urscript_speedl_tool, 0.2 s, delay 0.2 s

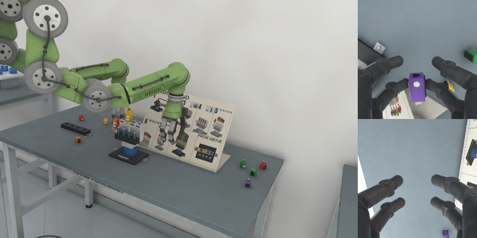R 20 514 1148, 0 100 0, 48 0 88, 38, tips 19 -27 146, 18 27 147, -18 27 146, -18 -27 147. L -239 573 1423, 1 100 0, -16 0 99, 39, tips 18 27 147, 18 -27 147, -18 -18 146, -18 18 146. Base. Camera 1442, 3 35 94, 100 -9 0

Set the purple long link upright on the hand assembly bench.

speedl(in_tool([0.000, 0.000, 0.000, 0.00, 0.00, 0.00]), a=5) # right
rq_move(179) # right
set_thumb([0.000, 0.000, 0.000]) # right
set_index([0.000, 0.000, 0.000]) # right
set_middle([0.000, 0.000, 0.000]) # right
set_ring([0.000, 0.000, 0.000]) # right
speedl(in_tool([0.130, 0.007, 0.021, 0.02, 0.02, -1.74]), a=5) # left
rq_move(177) # left
set_thumb([0.000, 0.000, 0.000]) # left
set_index([0.000, 0.000, 0.000]) # left
set_middle([0.000, 0.000, 0.000]) # left
set_ring([0.000, 0.000, 0.000]) # left
set_base([0.000, 0.000, 0.00])
